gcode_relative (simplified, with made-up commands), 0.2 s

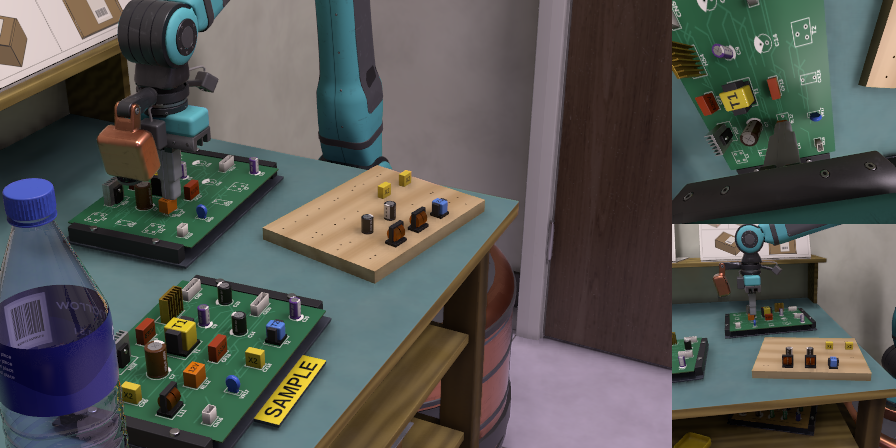R 653 107 907, 2 0 -100, -21 98 0, 0. Camera 1655 1109 1582, -72 -52 -46, -58 82 -2

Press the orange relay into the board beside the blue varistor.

G91 G1 X-0.2 Y0.1 Z4.5
